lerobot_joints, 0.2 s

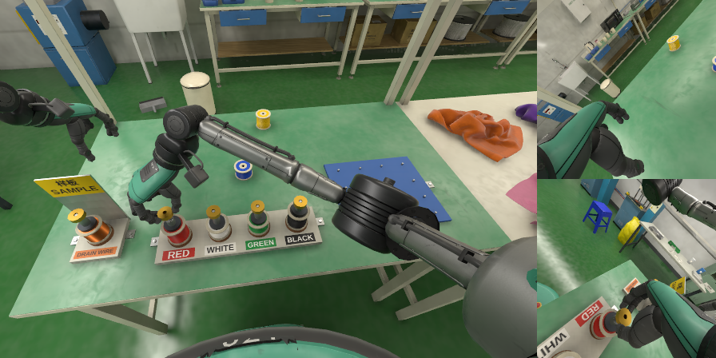R joints 53 -1 -60 77 70 -79 -48, 383 175 131, 0 1 -100, -33 95 1, 24, tips 14 26 124, 23 64 126, 6 65 125, -10 42 56, -22 41 51. L joints 46 54 -36 84 65 -62 -2, 585 343 169, 1 0 -100, -96 29 -1, 74, tips 15 -2 125, 23 -91 125, 7 -91 125, -10 -40 66, -22 -39 59. Torso joints 338. Base. Head -8 49. Camera 95 -11 569, 62 -9 -78, -13 -99 1
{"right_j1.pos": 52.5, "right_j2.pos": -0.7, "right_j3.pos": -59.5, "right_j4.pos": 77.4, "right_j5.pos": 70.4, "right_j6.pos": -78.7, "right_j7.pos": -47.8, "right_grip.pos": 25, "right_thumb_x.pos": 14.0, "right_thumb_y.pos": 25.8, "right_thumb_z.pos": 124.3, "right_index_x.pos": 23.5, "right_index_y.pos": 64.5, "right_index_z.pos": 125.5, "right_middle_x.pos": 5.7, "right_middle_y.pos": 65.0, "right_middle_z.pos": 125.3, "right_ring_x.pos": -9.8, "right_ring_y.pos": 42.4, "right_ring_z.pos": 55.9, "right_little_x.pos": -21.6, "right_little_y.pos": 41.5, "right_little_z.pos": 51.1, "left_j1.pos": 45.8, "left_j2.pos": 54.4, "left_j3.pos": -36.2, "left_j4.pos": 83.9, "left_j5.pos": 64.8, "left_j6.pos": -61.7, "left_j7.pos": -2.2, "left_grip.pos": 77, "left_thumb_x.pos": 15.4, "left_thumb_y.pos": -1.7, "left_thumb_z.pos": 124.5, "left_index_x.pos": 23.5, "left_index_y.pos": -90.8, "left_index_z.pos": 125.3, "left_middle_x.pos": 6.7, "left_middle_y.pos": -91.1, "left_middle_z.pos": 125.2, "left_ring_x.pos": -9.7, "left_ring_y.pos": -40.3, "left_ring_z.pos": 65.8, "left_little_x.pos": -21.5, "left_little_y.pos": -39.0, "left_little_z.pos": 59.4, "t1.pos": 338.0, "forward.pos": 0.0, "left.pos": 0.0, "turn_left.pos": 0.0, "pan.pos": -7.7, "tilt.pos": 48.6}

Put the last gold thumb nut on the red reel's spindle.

{"right_j1.pos": 52.6, "right_j2.pos": -0.3, "right_j3.pos": -60.6, "right_j4.pos": 77.0, "right_j5.pos": 71.0, "right_j6.pos": -77.8, "right_j7.pos": -48.0, "right_grip.pos": 10, "right_thumb_x.pos": 15.0, "right_thumb_y.pos": 43.6, "right_thumb_z.pos": 119.4, "right_index_x.pos": 22.8, "right_index_y.pos": 56.1, "right_index_z.pos": 123.1, "right_middle_x.pos": 5.6, "right_middle_y.pos": 56.2, "right_middle_z.pos": 121.7, "right_ring_x.pos": -9.9, "right_ring_y.pos": 42.6, "right_ring_z.pos": 55.6, "right_little_x.pos": -21.0, "right_little_y.pos": 41.2, "right_little_z.pos": 51.8, "left_j1.pos": 45.9, "left_j2.pos": 54.3, "left_j3.pos": -36.2, "left_j4.pos": 83.8, "left_j5.pos": 64.9, "left_j6.pos": -61.8, "left_j7.pos": -2.3, "left_grip.pos": 77, "left_thumb_x.pos": 15.4, "left_thumb_y.pos": -2.4, "left_thumb_z.pos": 124.5, "left_index_x.pos": 23.4, "left_index_y.pos": -91.0, "left_index_z.pos": 125.3, "left_middle_x.pos": 6.7, "left_middle_y.pos": -91.3, "left_middle_z.pos": 125.2, "left_ring_x.pos": -9.8, "left_ring_y.pos": -40.2, "left_ring_z.pos": 65.9, "left_little_x.pos": -21.4, "left_little_y.pos": -39.1, "left_little_z.pos": 59.3, "t1.pos": 337.4, "forward.pos": -0.1, "left.pos": -0.1, "turn_left.pos": 0.0, "pan.pos": -7.8, "tilt.pos": 48.5}
